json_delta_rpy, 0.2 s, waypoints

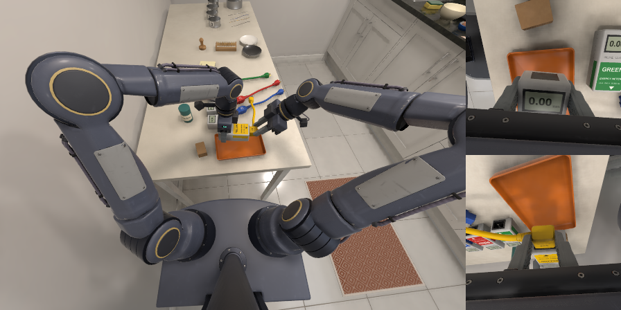R 415 -113 132, 9 60 -80, -99 12 -2, 33. L 419 18 110, -1 9 -100, 100 -7 -2, 60. Camera 38 -3 618, 48 -2 -88, -4 -100 0

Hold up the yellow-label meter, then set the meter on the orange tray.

{"right": {"position": {"x": -2.2, "y": -7.3, "z": 1.5}, "rotation": {"roll": -1.4, "pitch": 0.6, "yaw": 0.0}, "grip": 0.00}, "left": {"position": {"x": -1.2, "y": -9.0, "z": 1.7}, "rotation": {"roll": -0.5, "pitch": -0.6, "yaw": -1.0}, "grip": 0.45}}
